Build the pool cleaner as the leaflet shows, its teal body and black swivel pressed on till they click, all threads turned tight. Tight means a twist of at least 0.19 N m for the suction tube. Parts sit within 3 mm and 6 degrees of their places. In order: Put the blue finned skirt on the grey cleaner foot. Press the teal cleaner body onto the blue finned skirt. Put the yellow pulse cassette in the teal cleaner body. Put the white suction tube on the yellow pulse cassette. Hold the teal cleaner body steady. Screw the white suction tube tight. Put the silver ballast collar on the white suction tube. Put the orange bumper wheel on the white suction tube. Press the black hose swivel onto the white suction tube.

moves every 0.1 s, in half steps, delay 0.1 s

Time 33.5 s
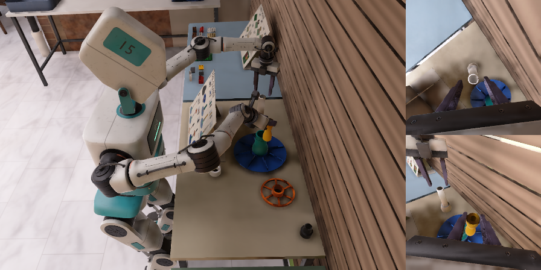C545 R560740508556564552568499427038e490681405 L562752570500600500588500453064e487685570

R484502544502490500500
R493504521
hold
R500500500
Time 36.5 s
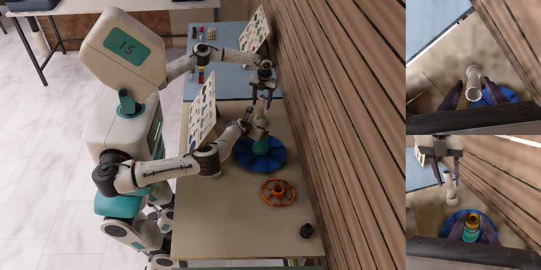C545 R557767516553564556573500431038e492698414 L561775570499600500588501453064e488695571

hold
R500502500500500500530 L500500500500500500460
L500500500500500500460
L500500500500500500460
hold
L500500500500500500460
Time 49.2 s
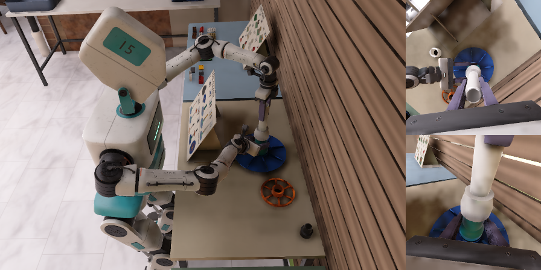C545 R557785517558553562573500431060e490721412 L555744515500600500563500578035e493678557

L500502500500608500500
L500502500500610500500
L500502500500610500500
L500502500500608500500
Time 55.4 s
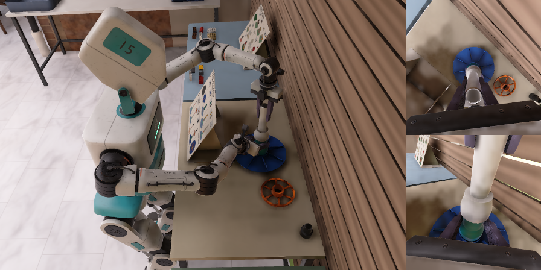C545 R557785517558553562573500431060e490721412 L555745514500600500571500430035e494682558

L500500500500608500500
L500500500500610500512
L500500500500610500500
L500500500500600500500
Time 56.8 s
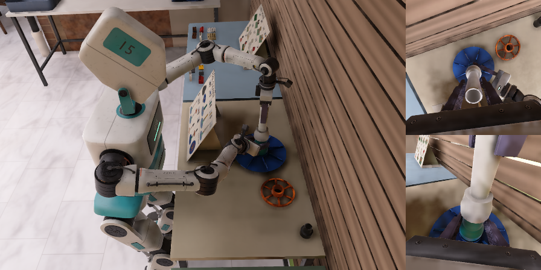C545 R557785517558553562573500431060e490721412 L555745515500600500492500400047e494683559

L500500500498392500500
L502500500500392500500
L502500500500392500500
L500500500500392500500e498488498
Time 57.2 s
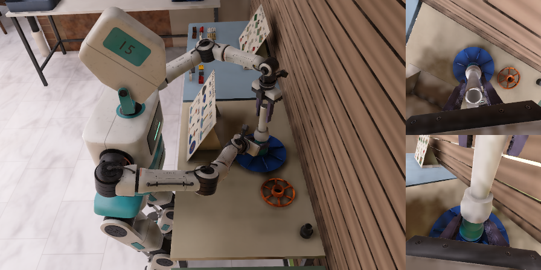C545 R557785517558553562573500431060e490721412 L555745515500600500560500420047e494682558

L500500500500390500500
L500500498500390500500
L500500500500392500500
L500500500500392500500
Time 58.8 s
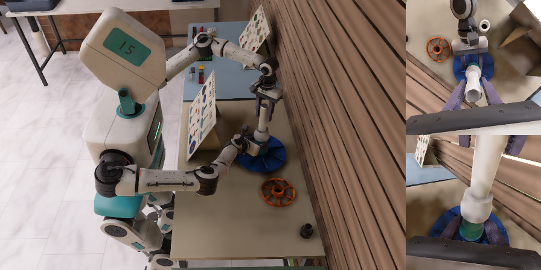C545 R557785517558553562573500431060e490721412 L555745515500600500425500566047e492674556

L502500500500484500500
L500500500500568500500
L500502502500602500500
L500502500500608500460
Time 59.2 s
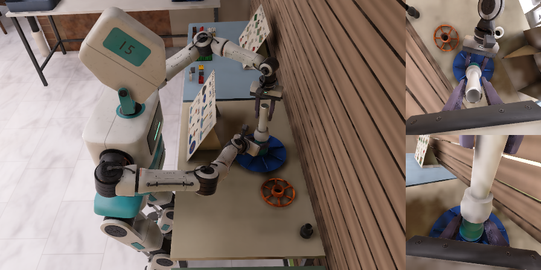C545 R557785517558553562573500431060e490721412 L555745514500600500411500546046e492673556

L500502500500608500490
L500502500500608500490
L500502500500610500490e502508502
L500502500500610500500
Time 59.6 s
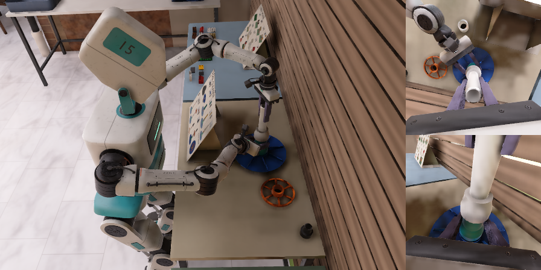C545 R557785517558553562573500431059e490721412 L555745514500600500474500597035e493677557

L500502500500608500500
L500502500500608500500
L500502500500610500500e500506502
L500502500500610500500
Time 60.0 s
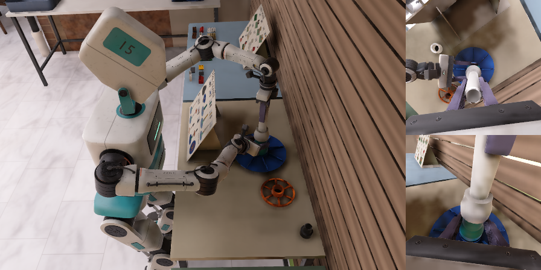C545 R557785517558553562573500431059e490721412 L555745514500600500554500584035e493679558

L500502500500608500500
L500502500500608500500
L500502500500610500500
L500502500500610500500e500504502
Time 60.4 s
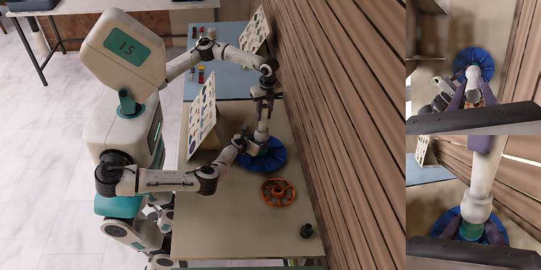C545 R557785517558553562573500431059e490721412 L555745514500600500599500516035e494681558

L500502500500608500500
L500502500500608500500
L500502500500608500500
L500502500500610500500
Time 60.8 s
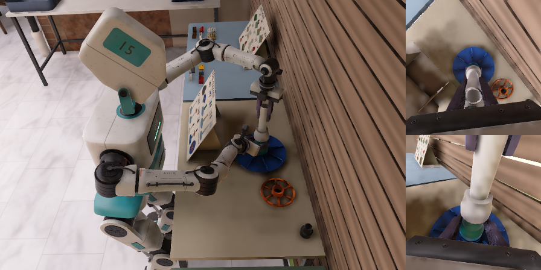C545 R557785517558553562573500431059e490721412 L555746514500600500578500438035e494682558

L500502500500610500500e500504502
L500502500500608500500
L500502500500608500500
L500502500500602500500
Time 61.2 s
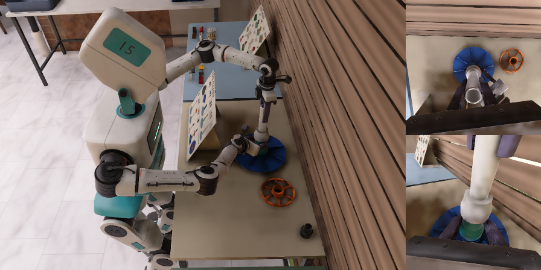C545 R557785517558553561573500431059e490721412 L555746514500600500506500400035e494684559

R500502500 L502502502500564500500
L502502502500526500500
R500504500500496502490
hold
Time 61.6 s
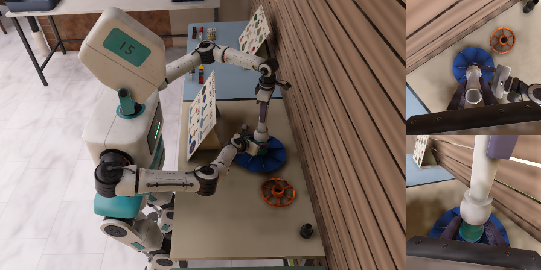C545 R557785517559553561572500430058e489721412 L555746514500600500460500408035e494685559

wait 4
R500504498500496502527 L500502502500504500528
hold
hold
hold
R498498502500498500500
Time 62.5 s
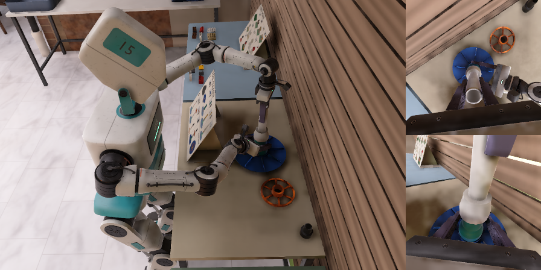C545 R558785517559553561572500430077e490721412 L555746514500600500459500409036e494685559

hold
L500500500500476500500
L502500500500434500500e501488496
R495498493 L502500500500428500500
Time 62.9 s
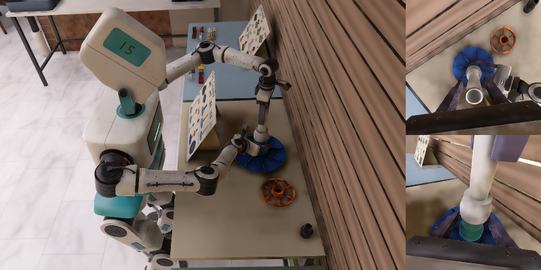C545 R557785517558553562573500431085e490721412 L555746515500600500465500406064e494685559

R483492480 L500498500500462500500
R473486458500502500500 L490496499
R470482436498504502500 L478486497
R472482418498508502500 L459482489500498500500
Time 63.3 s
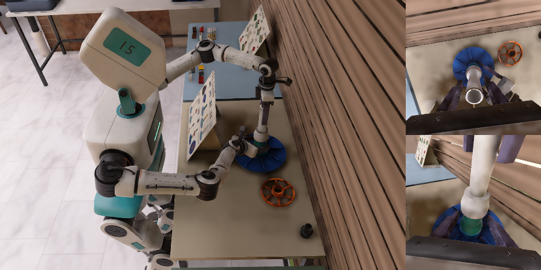C545 R555784514558553561573500431085e490721405 L555746515500600500498500400064e494683559

R480486405497514504500 L439486474500494498500
R489492396497518504500e492484420 L435498457501486496500
R500496393497520506500e489484428 L446512438501474494500
R510502392495522505500e485486431 L463524427501468492500
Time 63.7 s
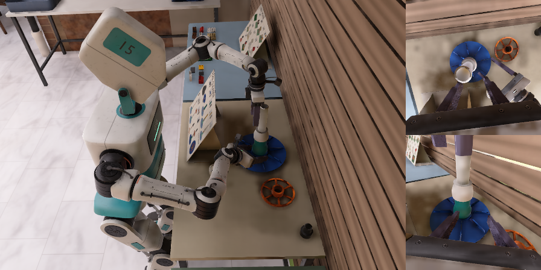C545 R549780492563555554565500424085e490718386 L542743509503600500504500400064e490682564

R518504391495522505500 L475532426501468490500
R526506394497522506500 L483536429501468490500
R534506397497524506500 L485538433501466490500
R541504401495524505491 L477542443501466490520
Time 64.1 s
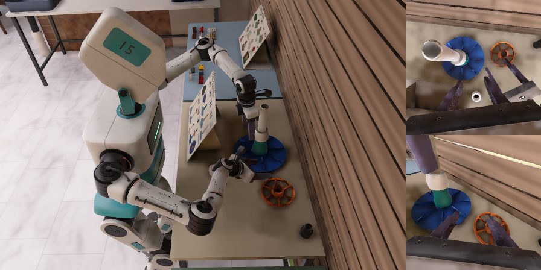C545 R553781468569559542552500414085e486715372 L536750493510599504528501404064e494681557

R545504401495524507500 L468546455503466490500
R549506404497524508500 L458548466503466492500
R553504406497522506500 L451548477505468493500e512500467
R554504408497522506500 L445548491505468491500
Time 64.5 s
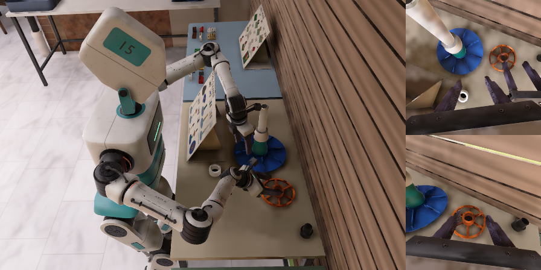C545 R561782448572563529537500407076e483712365 L531758483515598509549500413069e499682548

R556504409497522506500 L441546500505466491500
R558504411499522506500 L436548508507466493500
R560504411499522506500 L433548515507466495500
R557504417497520506500 L435544520507468495500
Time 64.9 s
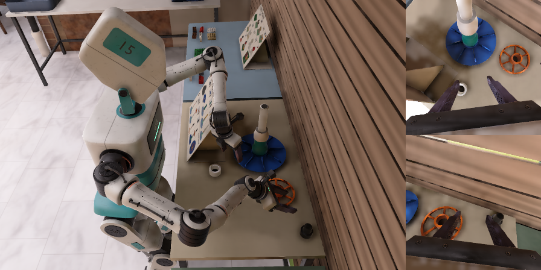C545 R574783428573567516521500402076e482709362 L518769482518597518570500428084e501683541

R554502424497518506500 L437542522507470495500
R547502438499514504500 L445536521506476497500
R536502454500510502500e506494513 L455526516504482499500
R522500473500506500500 L472514512504488499500
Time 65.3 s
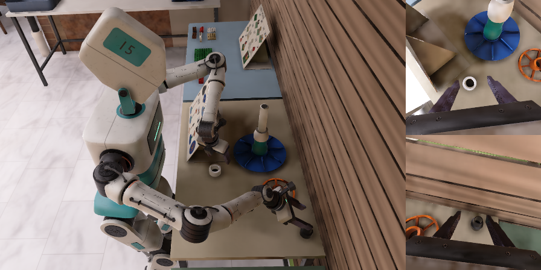C545 R587784409571571504506500400076e483708364 L502780487517595528585500448084e503687536

L489506507
R500500498
hold
hold
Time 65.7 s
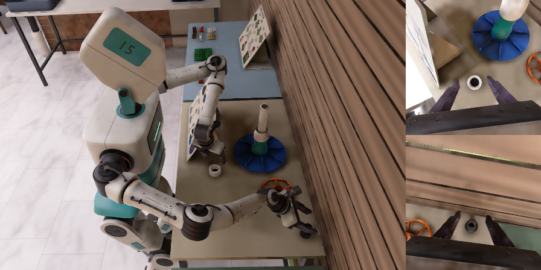C545 R590784405571571502503500400076e484708366 L499782488516594530588500453084e504689535

L500514498
L500532498
L500548500
L500556500
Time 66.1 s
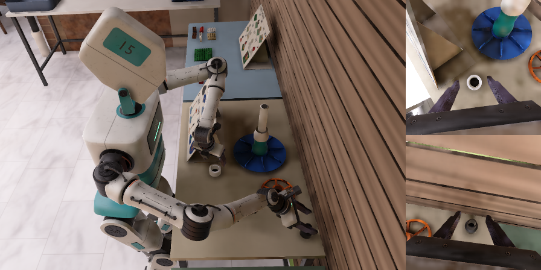C545 R590784405571571502503500400076e484708366 L499786488516594530588500452084e504691534

L500552500e504528486
L500544500e503520490
L500536500
L500526500
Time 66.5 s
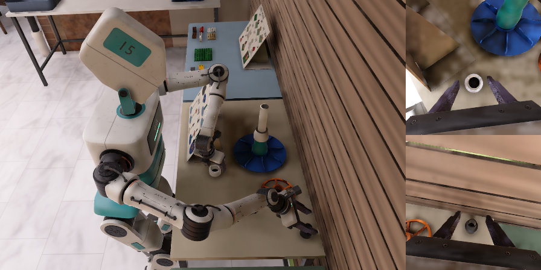C545 R590783405571571502503500400076e484708365 L499797488516594531588500452084e505697531

L500514500
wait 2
L500500500500500500460
L500500500500500500460
L500500500500500500460
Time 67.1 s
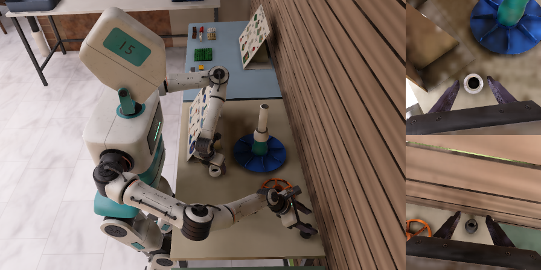C545 R590784405571571502503500400076e484708365 L499800488516594530588500452084e506700531

hold
L500500500500500500460
L500500500500500500460
L500496500500500500490
L502480498500502500490
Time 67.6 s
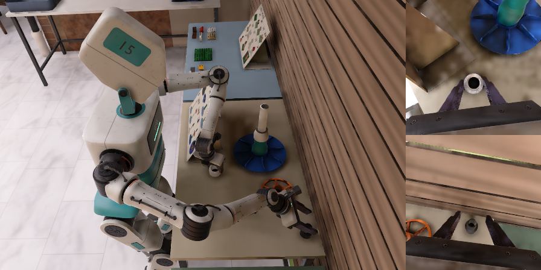C545 R590784405571571502503500400076e484708366 L499800488516594530588500452055e506700531

L506460497500504500490
L519438492500510500500
L534424488500516500500
L548418484500520500500
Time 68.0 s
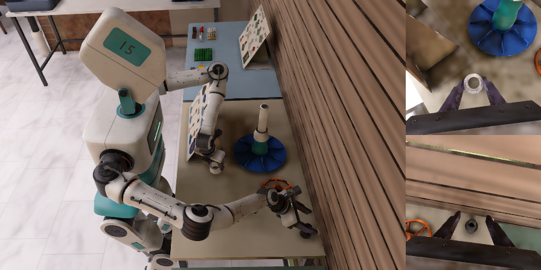C545 R590784405571571502503500400076e484708366 L500794488517594530587500450055e505694532

L559418480500522500500
L566420476500522500500
L568422477500524500500
L568424477500524498500
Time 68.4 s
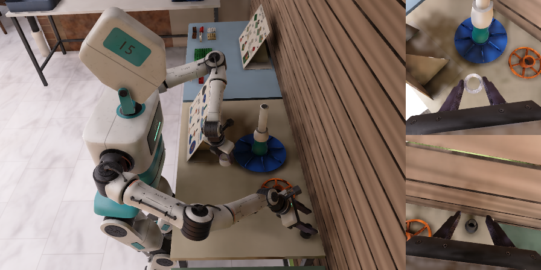C545 R590784405571570502503500400076e484708365 L511776484521594526578500437055e503684536

L569424479500524498500
L569422485500526498500
L567420495500526498500e487466510
L564416506500526498500e484466518
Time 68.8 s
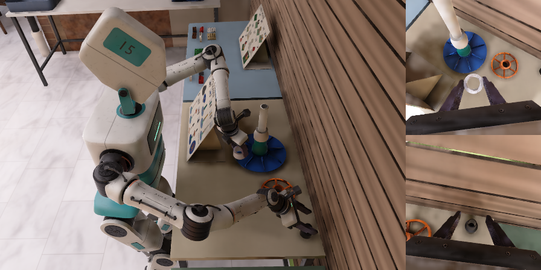C545 R590784405571571502503500400076e484708365 L528757479526594521563500422055e501677537

L559414514500526500500e483472524
L551416527500526500500e480474532
L546416536500526498500e479478538
L538418547500526498500e476484543
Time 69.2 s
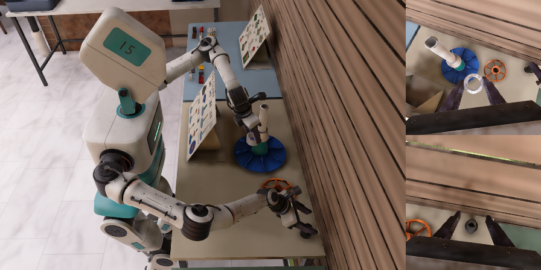C545 R590784405571571502503500400076e484708366 L542739482530594515546500411055e497670542

L533420557502526498500e474486547
L528424562500524500500e471488549
L523428568500524500500
L523434574502524498500
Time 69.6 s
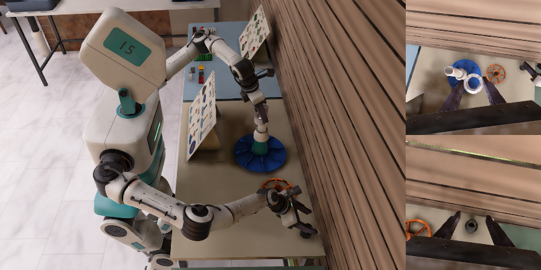C545 R590784405571571502503500400076e484708365 L549721494532594509528500404055e491667553

L522448576502522498500
L521486569500520500500
L518522559500518500500
L511538536502512500500
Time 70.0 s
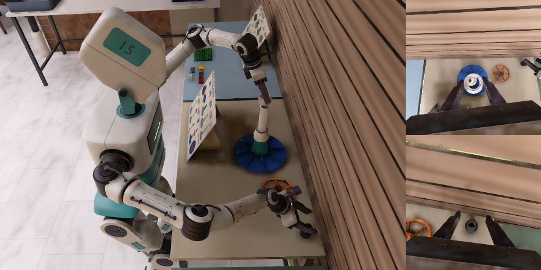C545 R590784405571570502503500400076e484708365 L554711510534594503510499401055e485669563

L503536510502508500500
L498522498
hold
hold
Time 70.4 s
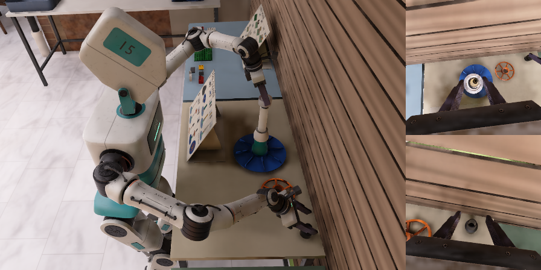C545 R590784405571571502503500400076e484708365 L555719514534594501503500400055e484673568

R500500500 L500498500
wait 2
L500512500498502498500
L500528500
L500534502
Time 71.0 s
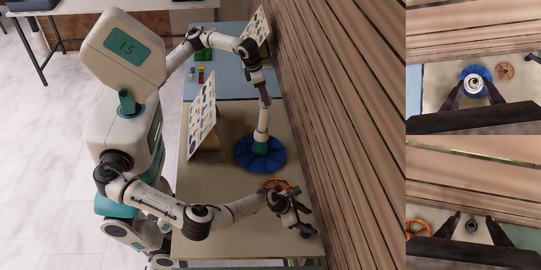C545 R590784405571571502503500400076e484708366 L556720514534594501503500400055e484674568

L500534500e499506504
L498548500
L498566500
L500580500
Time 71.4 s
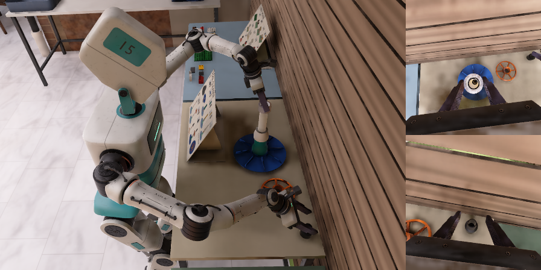C545 R590784405571571502503500400076e484708366 L556729514535594501503500400055e484677570

L500582500
L498582500
L498578500
L500560500
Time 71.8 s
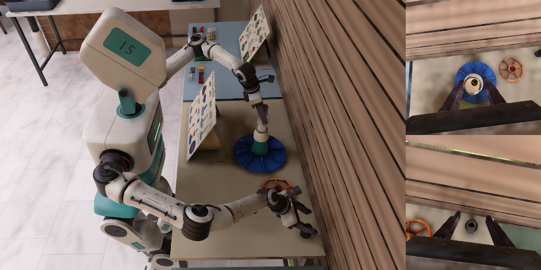C545 R590784405571571502503500400076e484708366 L556748514534594501503500400055e485684572

L500540500e504506497
L498520500e500500500
hold
hold
